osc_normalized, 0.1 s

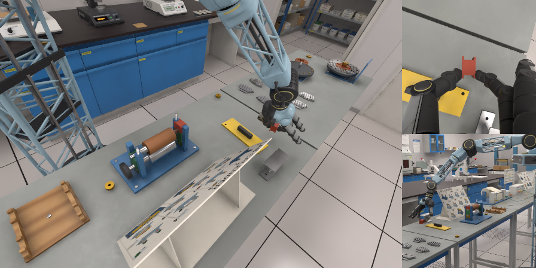R 938 109 79, 25 37 -90, 93 -34 12, 22, tips 0 -25 176, 30 103 173, 0 20 178, -30 107 171. Camera 700 -562 626, -8 70 -71, 97 20 9

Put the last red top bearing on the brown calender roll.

[-0.070, -0.040, 0.067, 0.001, -0.002, -0.115, 0.92, 0.000, -0.008, 0.001, 0.000, 0.000, 0.000, 0.000, 0.007, 0.001, 0.000, -0.015, 0.008]
